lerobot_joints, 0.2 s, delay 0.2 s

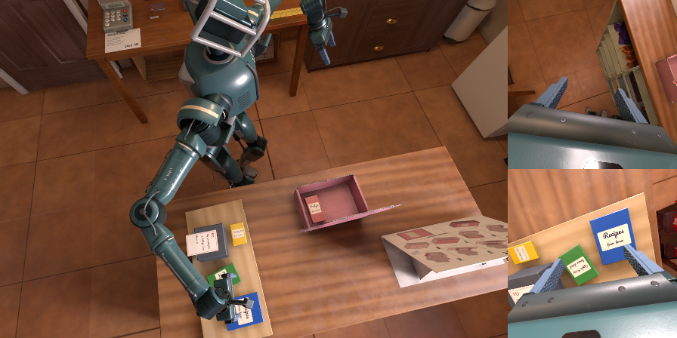R joints 105 103 -108 74 100 -79 -57, 292 -672 978, 20 12 -97, 44 -90 -3, 110. L joints 115 76 -84 139 90 -92 64, 368 265 1172, 50 0 -86, 0 -100 0, 88. Torso joints 451. Base. Camera 362 -617 1984, -14 37 -92, 95 31 -2
{"right_j1.pos": 105.0, "right_j2.pos": 103.4, "right_j3.pos": -108.4, "right_j4.pos": 73.6, "right_j5.pos": 99.7, "right_j6.pos": -79.1, "right_j7.pos": -56.7, "right_grip.pos": 100, "left_j1.pos": 115.2, "left_j2.pos": 75.6, "left_j3.pos": -84.2, "left_j4.pos": 139.1, "left_j5.pos": 89.9, "left_j6.pos": -91.5, "left_j7.pos": 63.5, "left_grip.pos": 80, "t1.pos": 450.5, "forward.pos": 0.0, "left.pos": 0.0, "turn_left.pos": 0.0}

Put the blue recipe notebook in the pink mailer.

{"right_j1.pos": 102.8, "right_j2.pos": 92.2, "right_j3.pos": -114.3, "right_j4.pos": 45.9, "right_j5.pos": 111.8, "right_j6.pos": -79.8, "right_j7.pos": -84.3, "right_grip.pos": 100, "left_j1.pos": 115.2, "left_j2.pos": 75.6, "left_j3.pos": -84.2, "left_j4.pos": 139.1, "left_j5.pos": 90.0, "left_j6.pos": -91.6, "left_j7.pos": 63.5, "left_grip.pos": 80, "t1.pos": 450.4, "forward.pos": 0.0, "left.pos": 0.0, "turn_left.pos": 0.0}
